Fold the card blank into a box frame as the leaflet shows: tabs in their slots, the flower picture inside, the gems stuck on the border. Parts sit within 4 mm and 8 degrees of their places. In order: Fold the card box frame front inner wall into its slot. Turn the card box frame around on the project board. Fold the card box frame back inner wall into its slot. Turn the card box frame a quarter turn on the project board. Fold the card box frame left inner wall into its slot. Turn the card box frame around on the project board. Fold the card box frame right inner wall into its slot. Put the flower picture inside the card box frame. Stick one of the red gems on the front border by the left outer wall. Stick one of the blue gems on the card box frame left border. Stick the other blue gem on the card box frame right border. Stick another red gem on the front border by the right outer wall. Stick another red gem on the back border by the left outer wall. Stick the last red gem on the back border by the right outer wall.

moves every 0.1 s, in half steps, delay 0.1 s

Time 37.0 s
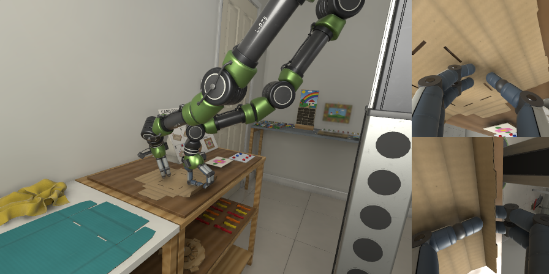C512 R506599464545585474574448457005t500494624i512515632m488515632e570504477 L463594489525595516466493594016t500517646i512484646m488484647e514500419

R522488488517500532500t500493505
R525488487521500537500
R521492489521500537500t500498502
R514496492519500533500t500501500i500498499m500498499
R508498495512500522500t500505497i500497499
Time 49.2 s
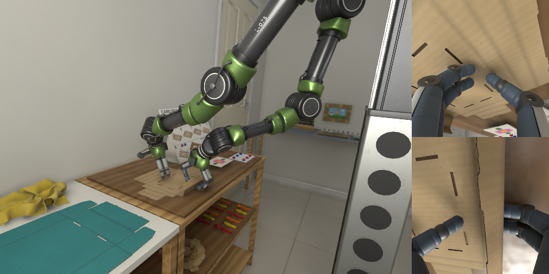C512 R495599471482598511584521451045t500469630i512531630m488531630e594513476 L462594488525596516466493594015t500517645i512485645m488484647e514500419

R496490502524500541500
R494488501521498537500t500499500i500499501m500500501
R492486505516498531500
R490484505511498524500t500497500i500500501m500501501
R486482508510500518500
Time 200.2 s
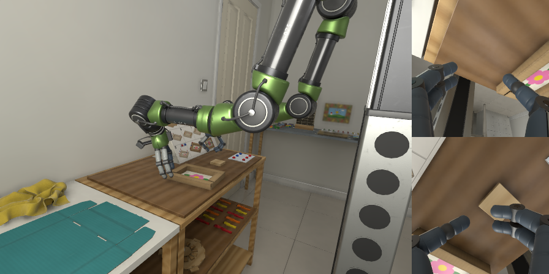C512 R515583544499599511597499524026t500478629i512521630m488522631e601514491 L473574448531595500503500600066t500542646i512459647m488459647e535513396

R590502583493562500500t500502500i500499500m500499500
R592502579493564500500t500500501m500499500
R594504576492564502500m500499500
R595506574492564502500
R592512568492562505500
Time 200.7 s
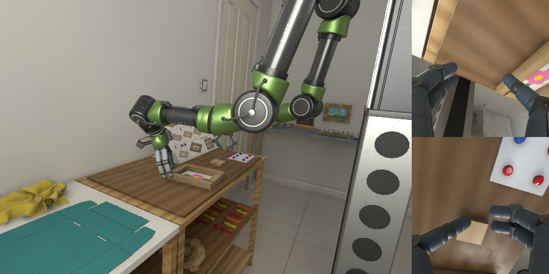C512 R534584561502600504598499480024t500479630i512520630m488520630e606515491 L474574448531595500503500600066t500542646i512459647m488459647e535513396

R584524558495556504500
R561540538498540503500
R538550519499524502500
R517540506
hold
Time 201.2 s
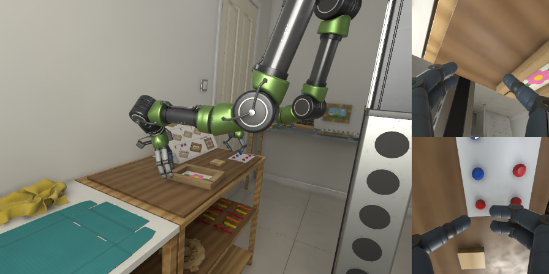C512 R547591570500600500587500450024t500479630i512520630m488520630e608515491 L474574448531595499503500600066t500542646i512459647m488459647e535513396

hold
R501502498
hold
hold
R499514502
R498528503
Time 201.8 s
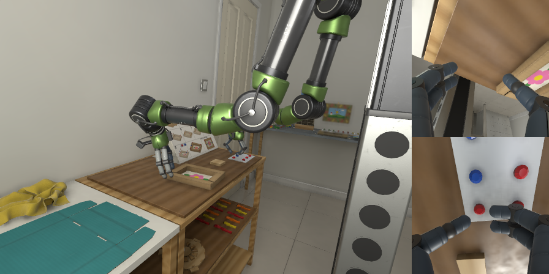C512 R547593570500600500586500450024t500479630i512520630m488520630e608515491 L474574448531595499503500600066t500542646i512459647m488459647e535513396

R498532503
R498526503499500497500t500501499
R491516506495500492500t500503498i500498499m500498499
R485510509491500485500t500503500i500498500m500497500
R482504510488500478500t500502500i500499500m500499500
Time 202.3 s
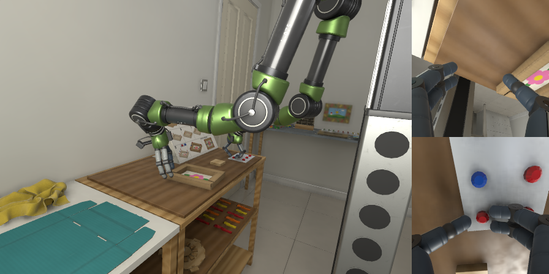C512 R546599571502600499586497450022t500480629i512519630m488519630e606514494 L474574448531595499503500600066t500542646i512459647m488459647e535513396

R482502510485500474500t500502501i500498501m500498501
R482504510485500474500t500499501i500499500m500498499
R482504510485500474500t500501499i500496498m500495498
R488500504490500482500t500504498i500495498m500495498
Rt500504498
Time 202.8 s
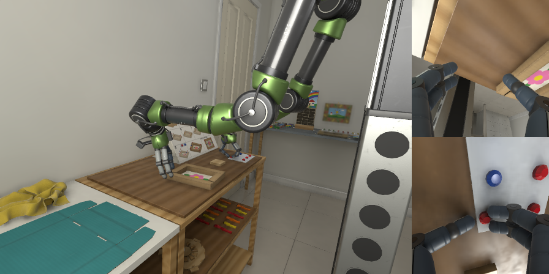C512 R543600573519597489584478451015t500485627i512517630m488517630e597510506 L473574448531595499503500600066t500542646i512459647m488459647e535513397

R501498498498500496500t500503499
Rt500503500i500498500m500497500
Ri500498500
Rm500497499
R501496498t500503499i500497499m500497499
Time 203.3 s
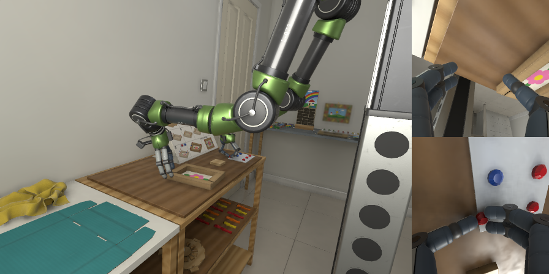C512 R542599573522597487584474451009t500488627i512513630m488513630e594509508 L474574448531595500503500600066t500542646i512459647m488459647e535513396

R501490498
R501480498i500497499
R501470498m500496498
R501460498i500496498
R501458498
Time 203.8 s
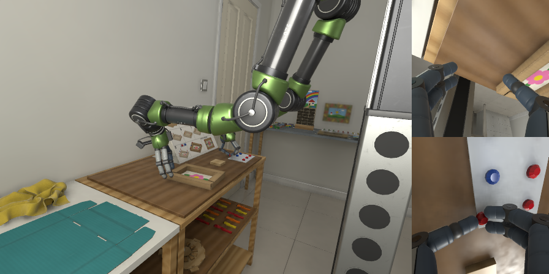C512 R542596573522597487584474451007t500489627i512513630m488513630e595509507 L474574448531595499503500600066t500542646i512459647m488459647e535513396

R501468498
R501482498
hold
hold
hold
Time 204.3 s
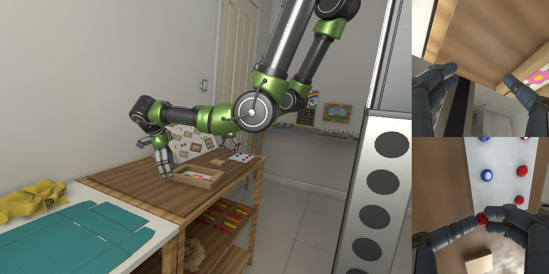C512 R542592573522597487584474451007t500489627i512513630m488513630e596510506 L474574448531595499503500600066t500542646i512459647m488459647e535513396

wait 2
R478486472501492503500
R454476442500484504500
R429474410501476506500
R415480392500472507500
R405490381502468508500
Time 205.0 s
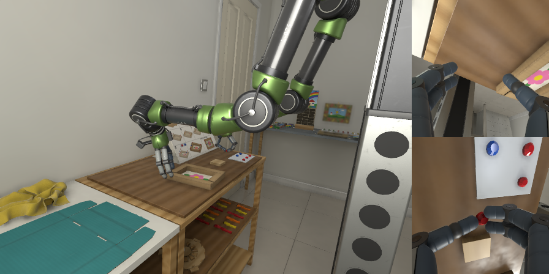C512 R534589564521597490588476459007t500489627i512513630m488513630e596511502 L474574448531595499503500600066t500542646i512459647m488459647e535513396

R401494379501464510500
R401498376500460512500
R401498376500460512500
R401498376500458512500
R401498376501458513500
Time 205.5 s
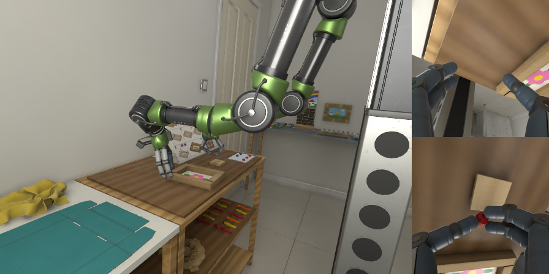C512 R514588539517598496597483484007t500489627i512513630m488513630e594512495 L473574448531595499503500600066t500542646i512459647m488459647e535513396

R401498376501458513500
R401498376500460512500
R401500376500464512500
R399498375500466512500
R401498376499470509500
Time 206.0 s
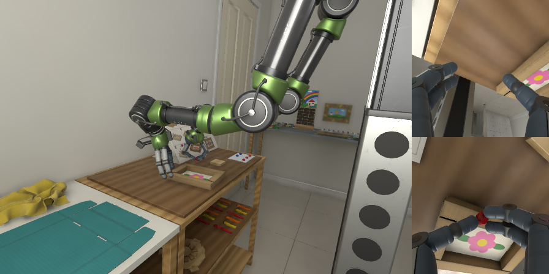C512 R493588514510600501599490512007t500489627i512513630m488513630e586510491 L473574448531595499503500600066t500542646i512459647m488459647e535513396

R403498377499474509500t500501500
R407498385
R417502396
R439516421
R459530448499498502500
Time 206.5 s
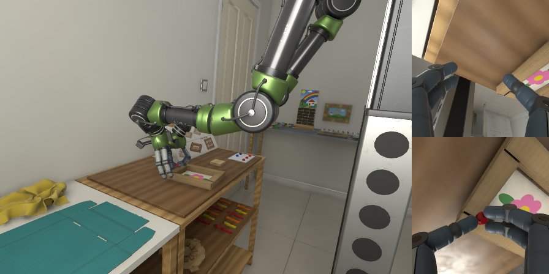C512 R473588491506600502597494525008t500488627i512513630m488513630e570504486 L473574448531595499503500600066t500542646i512459647m488459647e535513396

R481530474
R495520490i500497499m500497499
Rt500501500i500499500m500499500
Rt500499500i500501500m500501500
Rt500498500i500502500m500502500
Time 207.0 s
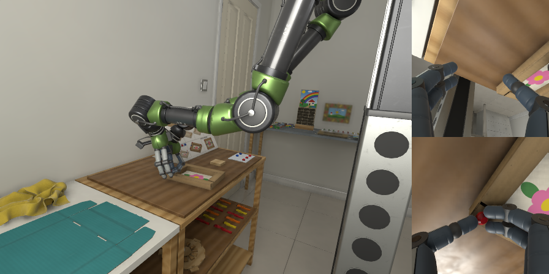C512 R469593486505600502596495526008t500488627i512513630m488513630e561498484 L473574448531595500503500600066t500542646i512459647m488459647e535513396

Rt500496500i500504500m500504500
Rt500496500i500504500m500504500
Rt500496501
R502498501t500496501i500502500m500502500
R502496501
R504486500t500498501i500501500
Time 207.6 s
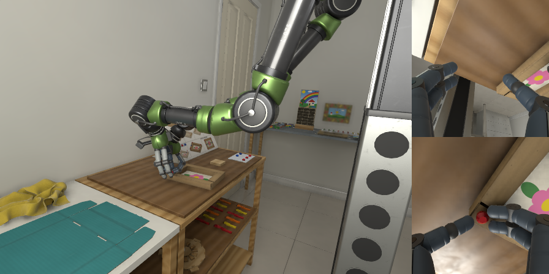C512 R469593486505600502596495526018t500483628i512517630m488518631e561498484 L473574448531595500503499600066t500542646i512459647m488459647e535513396

R508476503
R520476506t500499501
R531484508
R529496506
R518506505
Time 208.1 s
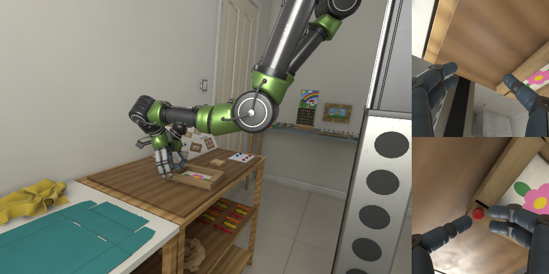C512 R471590487505600502596495526021t500481629i512518630m488518631e566502484 L473574448531595500503499600066t500542646i512459647m488459647e535513396

R509510501
R503508499
R503506499
R504504500
R504494500
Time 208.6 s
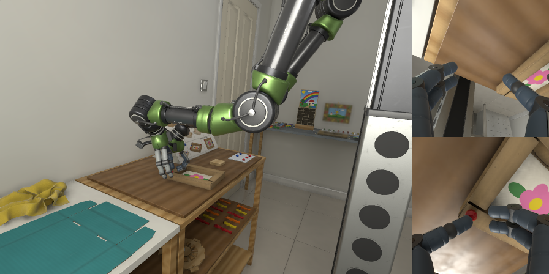C512 R473591487505600501596495526019t500482628i512518630m488518631e568503484 L473574448531595500503499600066t500542646i512459647m488459647e535513396

R508484505500502500500t500496502i500502500m500502500
R524472525500506500500
R545466549500510500500
R568474576500514500500t500500499
R585484594500518500500t500501499
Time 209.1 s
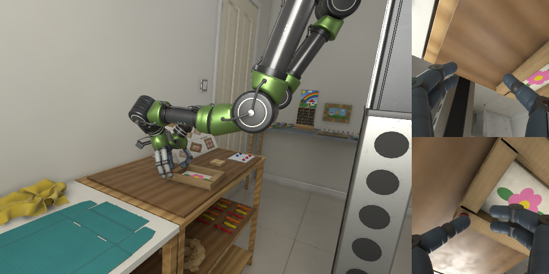C512 R477587492505600501597495523025t500478630i512520631m488520631e573505485 L473575448531595500503499600066t500542646i512459647m488459647e535513396

R594494606501522503500
R596498610501524503500
R596500610502526501500
R596500610502528501500
R599500610502528501500
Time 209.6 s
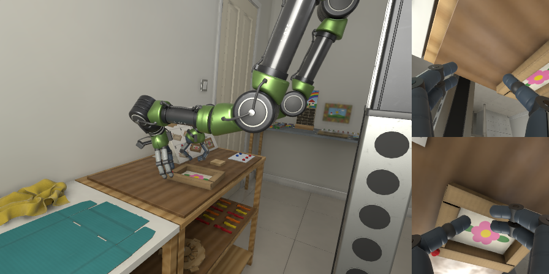C512 R496586514503600500600497507024t500479629i512520631m488520631e590512488 L474574448531595500503499600066t500542646i512459647m488459647e535513396

R599498610502530501500
R599498610502530501500
R596498610502532501500
R596498610502530501500
R596500610502530501500
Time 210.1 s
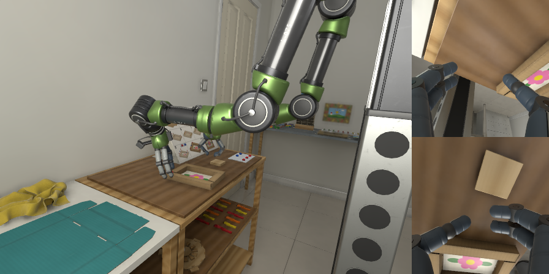C512 R515586536502600500599498485024t500479629i512520631m488520631e603514488 L474574448531595500503499600066t500542646i512459647m488459647e535513396

R596500610502530501500
R597500609502530501500
R599498610502528501500
R599500610502526501500
R596506610502524501500
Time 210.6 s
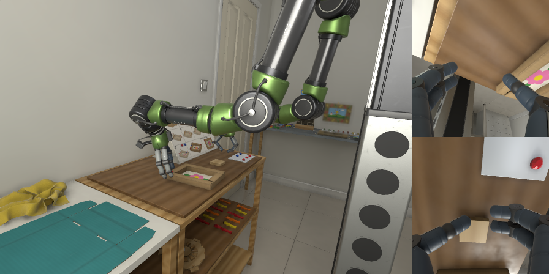C512 R535586559501600500594499465024t500479629i512520631m488520631e607515489 L473574448531595500503500600066t500542646i512459647m488459647e535513396

R592516605502522501500
R583530593500520500500
R568538576500518500500
R546532548
R524518525
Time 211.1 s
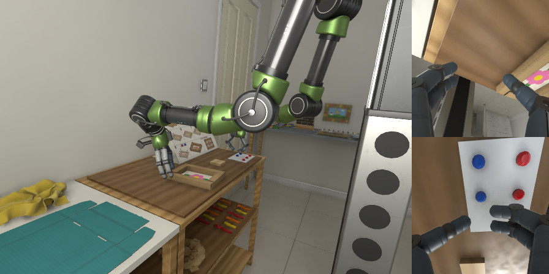C512 R552591579500600499587500451024t500479629i512520631m488520631e607514496 L474574448531595500503500600066t500542646i512459647m488459647e535513396

hold
hold
hold
hold
hold
R498498499
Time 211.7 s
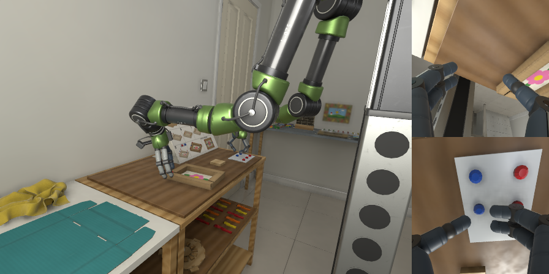C512 R553593581500600500587500450024t500479629i512520631m488520631e606514498 L474574448531595499503500600066t500542646i512459647m488459647e535513396

R498496499
hold
hold
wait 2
R500514500
R499528502
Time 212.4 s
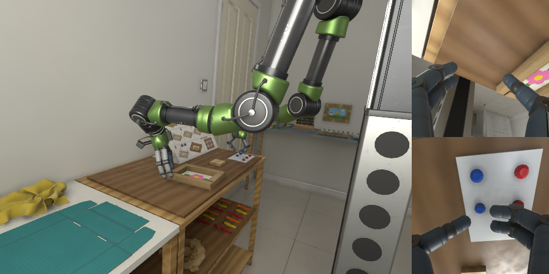C512 R553593581500600500587500450024t500479629i512520631m488520631e606514498 L474574448531595499503500600066t500542646i512459647m488459647e535513396

R498532503
R497528501
R491518504495500492500t500502499i500498499m500498499
R484510507492500483500t500503500i500497500m500497500
R481502512489500476500t500501500i500499500m500499500
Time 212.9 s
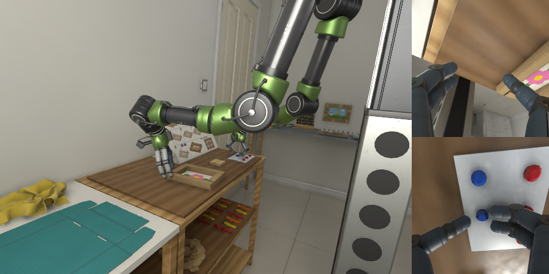C512 R552598582501600499587499450024t500479629i512520630m488520631e605513501 L474574448531595499503500600066t500542646i512459647m488459647e535513396

R482502510485500474500t500502501i500498501m500497501
R481502512485502474500t500501500i500498499m500499499
R485502509485500474500t500503499i500497499m500497499
R490500505490500482500t500505498i500495498m500495498
hold
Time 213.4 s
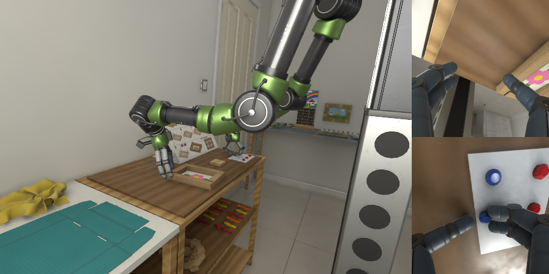C512 R549599584518598490585479451017t500484628i512518630m488517630e596508513 L473574448531595499503500600066t500542646i512459647m488459647e535513396

hold
Rt500501502i500498501m500498501
Rt500497502i500501501m500497501
Rt500499501i500500501m500500501
Rt500501499i500499499m500499499
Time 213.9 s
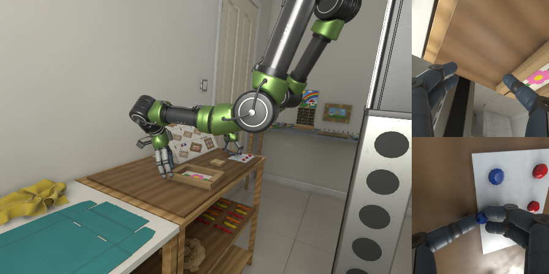C512 R548599584522597487584474452010t500487628i512514630m488513630e593506516 L474574448531595499503500600066t500542646i512459647m488459647e535513396

R501498498t500505498i500496498m500497498
R501494498
R501488498t500502500i500497500m500499500
R501480498i500497499m500499500
R502470497t500501500i500496498m500498499
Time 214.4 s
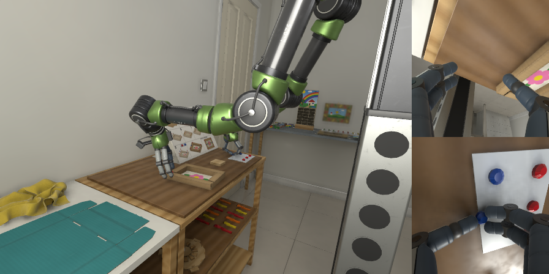C512 R548599584522597487584474452008t500488628i512514630m488512630e593506515 L473574448531595499503500600066t500542646i512459647m488459647e535513396

R501462498t500502499
R501458498i500496498
R501468498
R501480498
Ri500495498
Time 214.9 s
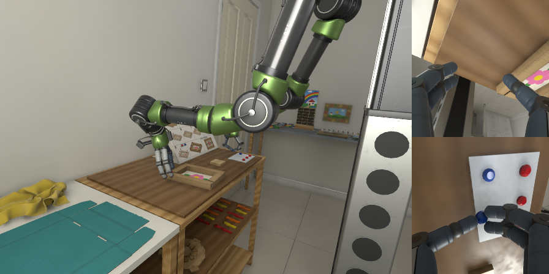C512 R548592584522597487584475452007t500488628i512514631m488511630e595508513 L474574448531595499503500600066t500542646i512459647m488459647e535513396

hold
hold
R479488473501494503500i500495497m500497499
R454478445500486504500
R430476413501476506500t500503500
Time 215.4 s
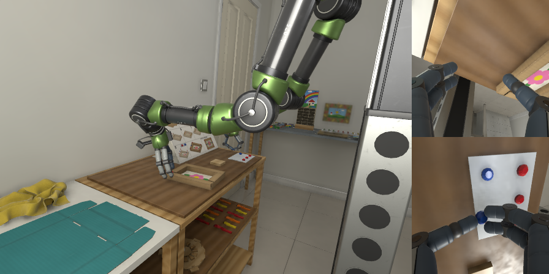C512 R548591583522597487584475452007t500488628i512513631m488511630e595508512 L474574448531595499503500600066t500542646i512459647m488459647e535513396

R414480396500470507500
R406488386501466510500
R401494383501464510500t500503498
R401496383500462512500i500494496
R400500380500460512500
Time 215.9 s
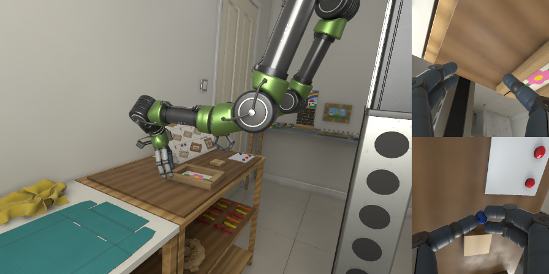C512 R530588564519598493593479470007t500488629i512514631m488511630e595511502 L474574448531595499503500600066t500542646i512459647m488459647e535513396

R400498380501458513500t500503499
R400498380501458513500
R402498382501460513500
R402498382500462512500
R402498382500464512500
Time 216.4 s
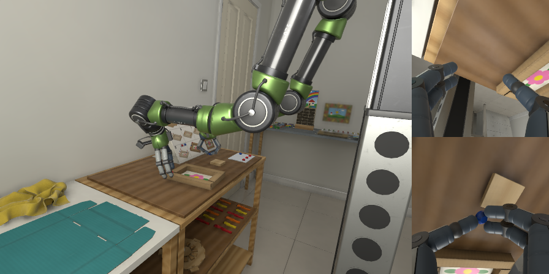C512 R509588540513599499599487499007t500489628i512514631m488511630e591511496 L473574448531595499503500600066t500542646i512459647m488459647e535513396

R399498382500466512500
R402500382499468509500
R401498383499474509500
R408500390
R416504400500492504500
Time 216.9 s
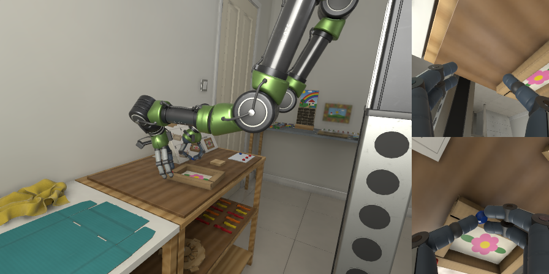C512 R488588516507600501597493522007t500489628i512514631m488511630e581508492 L473574448531595499503500600066t500542646i512459647m488459647e535513396

R440516427
R462530452
R483530478
R494520491t500502500i500495497
Rt500501500i500498499m500499500
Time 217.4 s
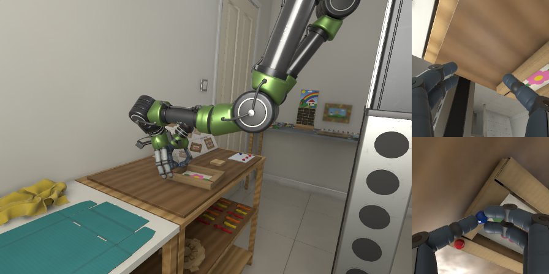C512 R476592501505600502597495526007t500489628i512514631m488511630e569503490 L473574448531595500503500600066t500542646i512459647m488459647e535513396

Rt500499500i500501500m500501500
R503500499t500498500i500502500m500503500
Rt500497500i500504500m500504500
Rt500496500i500505500m500505500
Rt500495500i500503500m500505500
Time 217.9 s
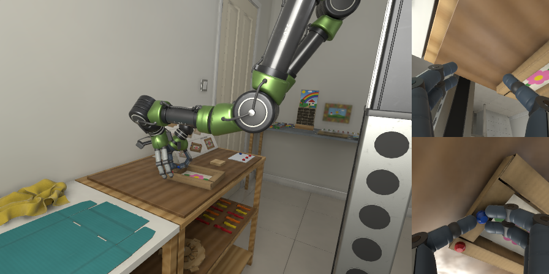C512 R476593501505600501597495526011t500486628i512515631m488513630e568503490 L473574448531595500503499600066t500542646i512459647m488459647e535513396

Rt500496501
Rt500497501
hold
R503496499m500501500
R503486499t500499500
R506478502
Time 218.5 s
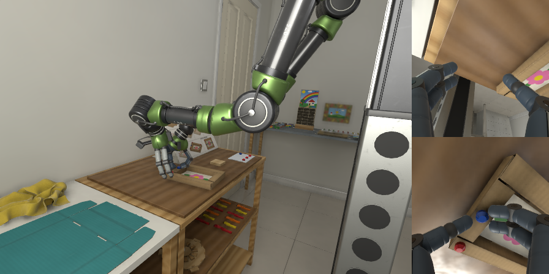C512 R476593501505600501597495526020t500481629i512518631m488518630e568503490 L473574448531595500503499600066t500542646i512459647m488459647e535513396

R520476506
R531484508
R529496506
R518504505
R508510503
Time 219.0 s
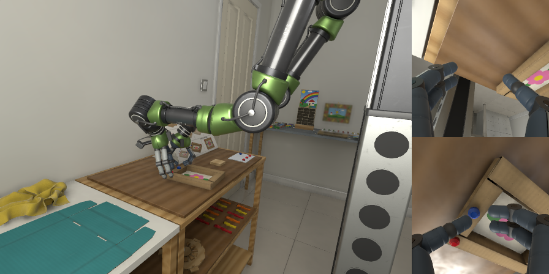C512 R479590502505600501597495526021t500481629i512518631m488519631e574506489 L473574448531595500503499600066t500542646i512459647m488459647e535513396

R503510502
hold
R503502499t500499501
R504494500
R507482504t500497502i500501499m500501500
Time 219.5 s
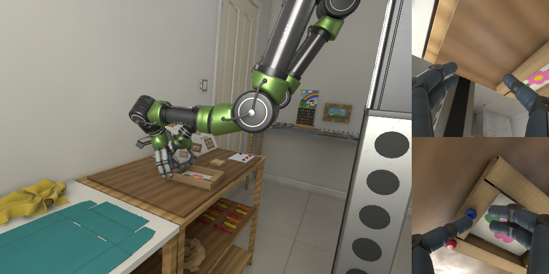C512 R479591502504600501597495526020t500482628i512518631m488519631e574506489 L473574448531595500503499600066t500542646i512459647m488459647e535513396

R524472522500504500500t500497502
R542466546500510500500t500498500
R568476571500516500500i500501500
R583484590500518500500
R592494601500522500500
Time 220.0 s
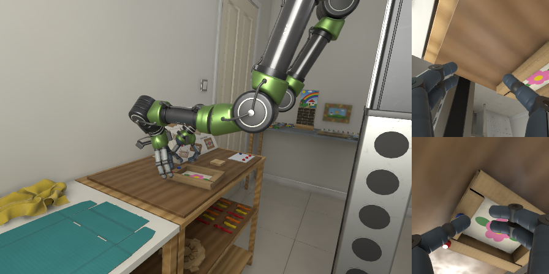C512 R485587508504600501598495521024t500479630i512519630m488519631e581509490 L473574448531595500503499600066t500542646i512459647m488459647e535513396

R595498605502524501500
R596500606502526501500
R596498606501528503500
R598498604501528503500
R598500604502530501500
